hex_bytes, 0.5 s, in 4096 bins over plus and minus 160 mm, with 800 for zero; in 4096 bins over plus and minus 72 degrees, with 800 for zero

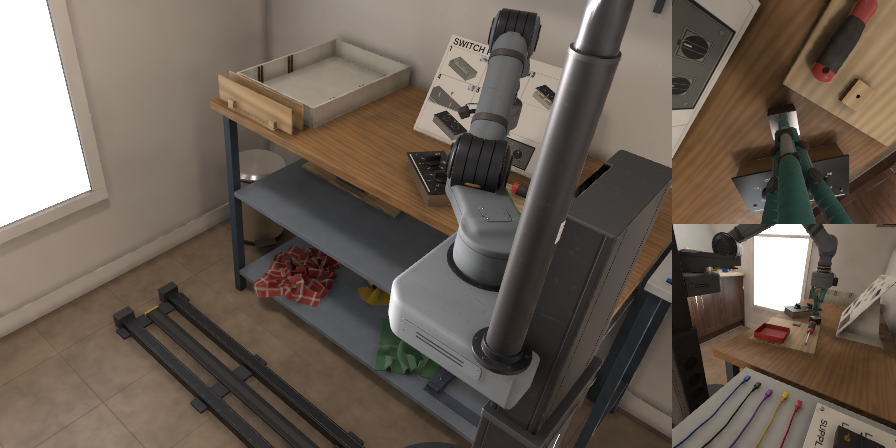R 438 832 1383, -1 100 4, 64 3 -77, 4. Base. Camera 1745, 3 60 80, 100 -5 0

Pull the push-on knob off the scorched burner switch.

800800800800800800D7F800800800
